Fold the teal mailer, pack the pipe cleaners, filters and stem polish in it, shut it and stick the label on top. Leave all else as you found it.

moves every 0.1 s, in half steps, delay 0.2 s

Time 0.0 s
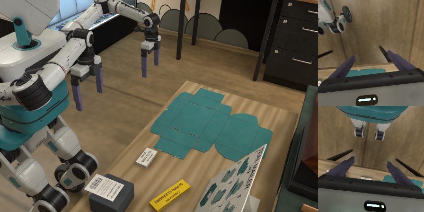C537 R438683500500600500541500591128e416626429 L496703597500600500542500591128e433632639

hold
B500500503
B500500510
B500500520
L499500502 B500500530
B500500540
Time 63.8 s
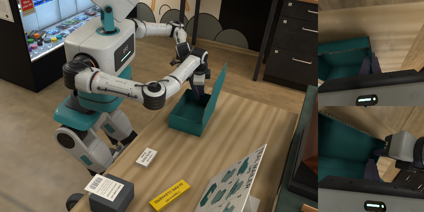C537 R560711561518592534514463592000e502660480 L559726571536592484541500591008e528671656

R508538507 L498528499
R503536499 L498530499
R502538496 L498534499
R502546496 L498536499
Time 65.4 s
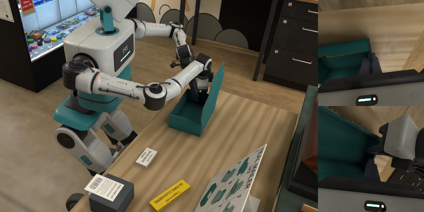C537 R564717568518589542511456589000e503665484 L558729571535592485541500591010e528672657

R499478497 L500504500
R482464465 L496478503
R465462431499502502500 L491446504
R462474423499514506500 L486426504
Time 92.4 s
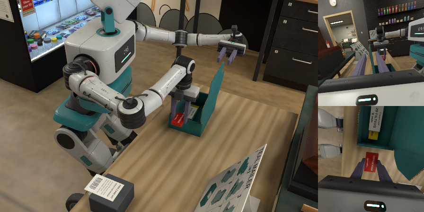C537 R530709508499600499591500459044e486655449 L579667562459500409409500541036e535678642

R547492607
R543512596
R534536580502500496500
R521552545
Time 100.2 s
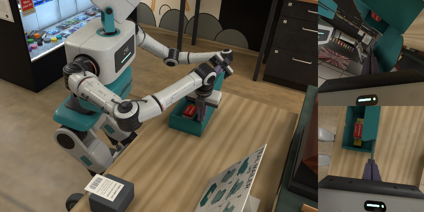C537 R551700497509596528591503459002e481656444 L569688555459500409569566470002e524702634

L508476545526502557500
L523478567520504534500
L530482575516508509500
L522486555512514486500
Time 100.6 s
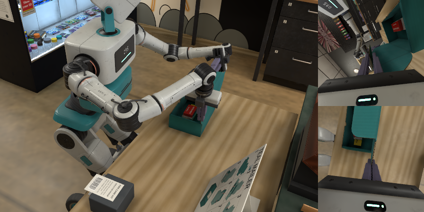C537 R551700497509596528591503460002e481656444 L567683561459501409528595488014e524699641

L512490529510518473500
L506492515510520469500
L506492515511520467500e530426496
L506492515511518467500e526412514
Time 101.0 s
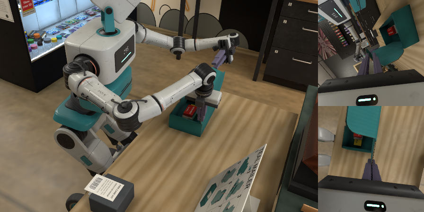C537 R551700497509596528591503460002e481656444 L572680573451512413532595495014e532687640

L507492517510516469500e521408516
L508494515512518470500e515410501
L509494514512518470500e510410494
Re501498498 L509494514510518469500e507418492
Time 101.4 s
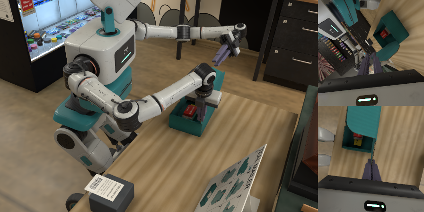C537 R551700497509596528591503460002e481656444 L574678577444533424555583496014e537669640

L510498515514520462522e506422485
L517500511518528450500e504424472
L525500509521534441500e499432472
L530506503524538434500
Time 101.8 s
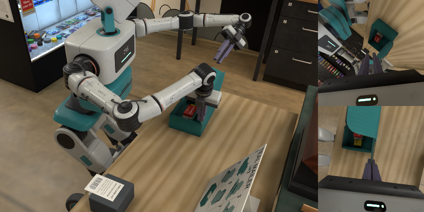C537 R551700497510596528591503460002e481656444 L576676580446555436575566492014e539650638

L534514496525542429500
L535516489524542431500
L531518489522536439500
L519526490513522459500
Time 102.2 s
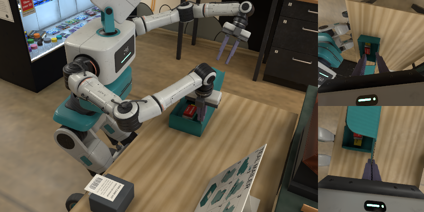C537 R551700497509596528591503460002e481656444 L583678579467587463593525474036e538638634

L510530490506510481500
L505526491
L499514493e498500504
L498506499
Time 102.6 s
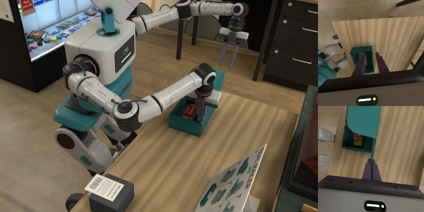C537 R551700497509596528591503460002e481656444 L586683577486596475592503461036e537635638

hold
hold
hold
L499522493498504499500
L500546487498506499500
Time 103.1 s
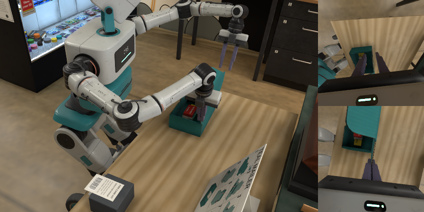C537 R551700497509596528591503460002e481656444 L586685577486596475592503461036e537635638

L498560483
L493558483
L493544487
L497524494501500498464
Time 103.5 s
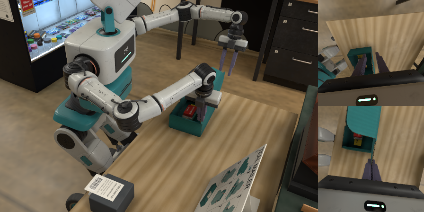C537 R551700497509596528591503460002e481656444 L586693574485595474591503459036e538639638

L499510497
L500504500500500500500
hold
hold
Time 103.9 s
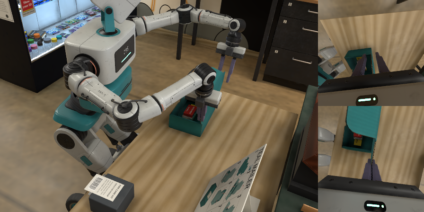C537 R551700497509596528591503460002e481656444 L585700572486596475591502459028e538642639

hold
R499500502500504500500 L498498499500496500500e494492506
R494500506500526500500 L494498503500476500500e489490524
R491498513498550499500 L486498504500454500500
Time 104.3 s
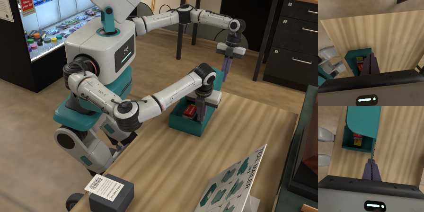C537 R551700497509596528591503460002e481656444 L585700572486596475591503459002e538642638

R492498523497570501500 L482498504501432498500
R495500529497584501500 L480498498503416499500e474486548
R502500538498592499500 L482500490501408498500e476478537
R511502542497594496500 L485502485498406495500e480476524
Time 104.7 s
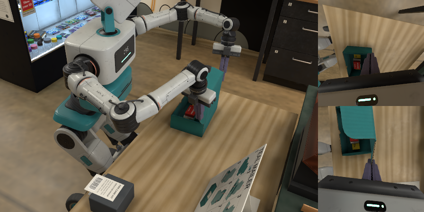C537 R549700499517596523578502437002e479655441 L583700573493596472598502483002e534640647

R521504545497594494500 L491502479497408494500e490476506
R527504547497592489500 L496504473493410492500e500476487
R534506541498582487500 L503506470491416491500
R538508534499572486500 L509508471490428490500
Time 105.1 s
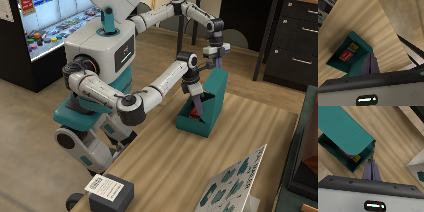C537 R551700508531595503510499400002e485652448 L580700571518595476582499558002e530636653

R531510526497550480500 L513510480487448486500
R520514518493528476500 L510514490486470479500
R508520511488514468500 L504522502484486471500
R498526508484506462500 L496528507483496464500
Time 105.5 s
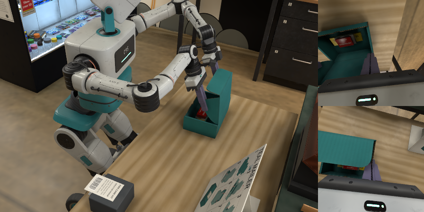C537 R558702515538591483458500409002e495650463 L581702565538591483541500591002e532632647

R492528507481500460500 L491530509482498461500e485534540
R490528506482500463500e509512516 L490530506483498464500
R491526504485502469500e513500527 L491528504487500470500
R494520503486502475500e513488530 L494522503488500475516
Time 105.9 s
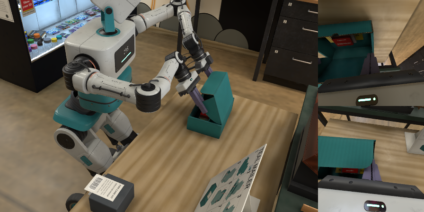C537 R559707517560575471453503412002e497653465 L581707566561575475536503593002e529638655

R496512503491500484500e509490521 L495514502492500485500
R498504499
hold
hold
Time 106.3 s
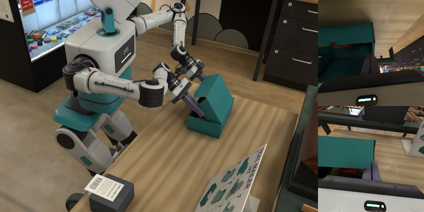C537 R557711518573559465454505411002e499652470 L579711566575558468536504593002e529647658

hold
hold
L489498508503502499500
L473496517504506497500
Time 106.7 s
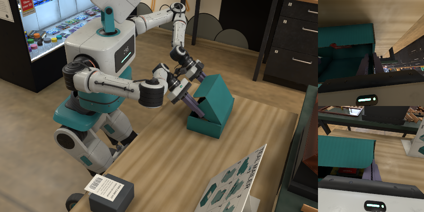C537 R557711518573559465454504411002e499652470 L579712566574559468536504593018e529647658

L465494522505508498500
L465492527508510498500
L481480540512520502500
L500462555518528510500
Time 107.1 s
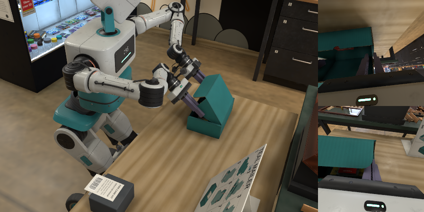C537 R557711518573559465454504411002e499652470 L574711569574559467540501592018e526647663

L508446548522534514500
L506438523523540517500
L502436505523542517500
L498436499527544517500e515478485
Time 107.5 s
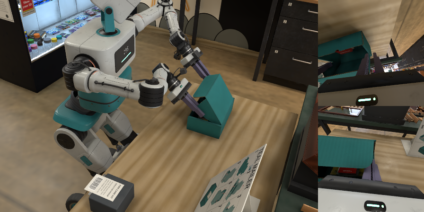C537 R557711518573559465454504411002e499652470 L572703579563567462557493582018e511646677

L494430481535558523500e551462452
L487428457543572530540e581434410
L483434427545576531540e595418367
L481454410543574530540e589426335
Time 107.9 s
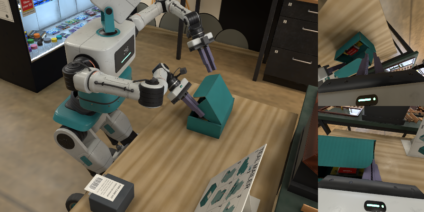C537 R557711518573559465454504411002e499652470 L573690580543580459579488560018e513640673

L486482408540570526540
L493504412536564522540
L496520418534556521540
L498532428531552519521
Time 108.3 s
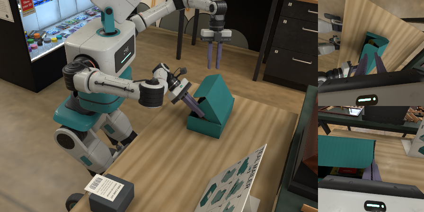C537 R557712518572559465454504411002e499652470 L569678561499598479600501499037e532625639

L496540441525546516500
L493544467516526509500
L494544490e502512483
L499532502
